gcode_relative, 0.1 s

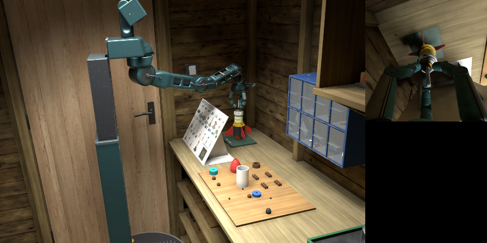R 670 269 1039, -2 0 -100, -65 -76 1, 29, tips 0 -22 153, 21 12 152, -19 11 152. Base. Camera -28 -1613 1627, 17 93 -32, 98 -20 -5

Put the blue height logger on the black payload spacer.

G91 G1 X0.3 Y0.1 Z15.0 A0.0 B0.0 C0.0 S55.5
M100 (thumb) 0.0 -5.0 0.0
M100 (index) 4.2 3.1 0.0
M100 (middle) -4.5 3.3 0.0
